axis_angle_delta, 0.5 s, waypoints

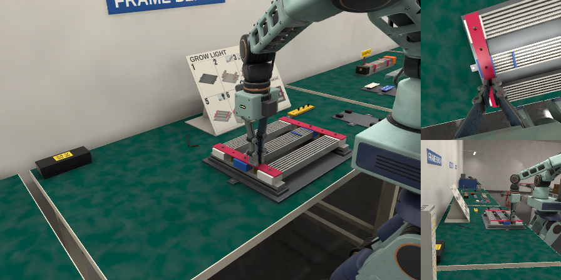R 329 211 878, -1 1 -100, 0 -100 -1, 9. Base. Camera -203 784 1302, 71 -56 -43, -64 -77 -5

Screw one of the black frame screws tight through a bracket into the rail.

position: 0.1 0.0 0.1; rotation: 0.01 -0.01 1.00 19.1; gripper: 2.4
base: 0.0 0.0 0.0
